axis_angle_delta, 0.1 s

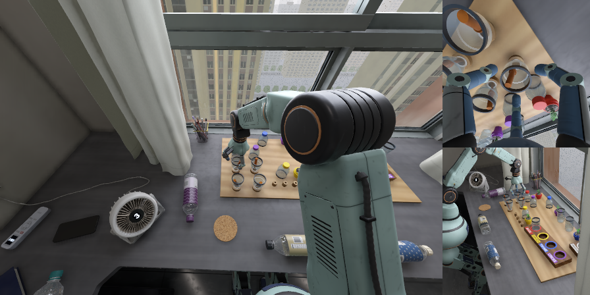R 500 143 104, 0 0 -100, 95 31 0, 71, tips 0 -44 147, 38 21 146, -37 22 146. Base. Camera 55 212 691, 67 1 -74, 2 -100 0

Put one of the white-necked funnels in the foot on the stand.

position: 0.0 0.0 -1.1; rotation: 0.30 -0.95 0.07 0.1; gripper: 7.2; thumb: 0.0 0.0 0.0; index: 0.0 0.0 0.0; middle: -0.1 0.0 0.0
